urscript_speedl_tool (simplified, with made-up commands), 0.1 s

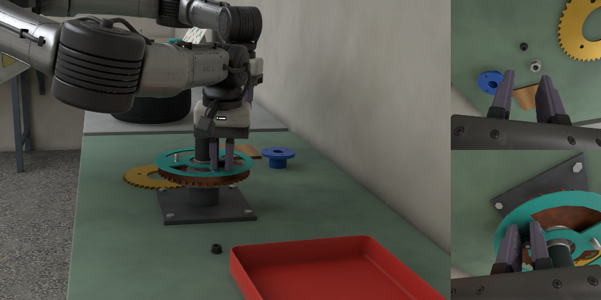R 2 309 1047, 1 100 7, -100 1 9, 14. L 33 257 1288, 0 100 0, -95 0 32, 30. Base. Camera 418, 1 27 96, 100 -3 0

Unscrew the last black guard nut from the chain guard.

right: speedl(in_tool([-0.002, -0.027, 0.000, -0.15, -0.01, -2.08]), a=5)
right: rq_move(236)
left: speedl(in_tool([0.000, 0.000, 0.000, 0.00, 0.00, 0.00]), a=5)
left: rq_move(174)
set_base([0.000, 0.000, 0.00])
